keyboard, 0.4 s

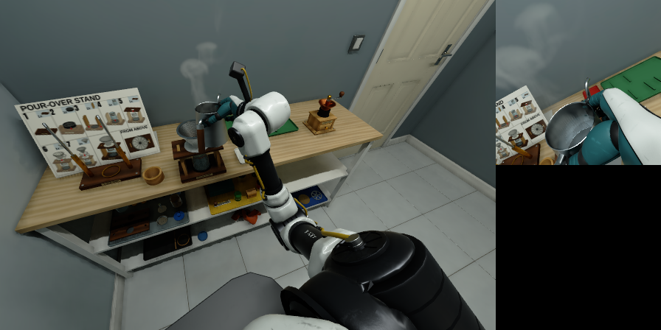R -105 297 477, -86 50 13, 18 5 98, 81, tips 14 -1 126, 21 95 127, 4 94 125, -14 93 122, -27 94 108. Base. Head -35 44. Camera 630, 2 73 69, 100 -3 0

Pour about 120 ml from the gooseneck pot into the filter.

> a55 f11 s47 k1 q10 x14 index 1 0 1 ring 0 1 1
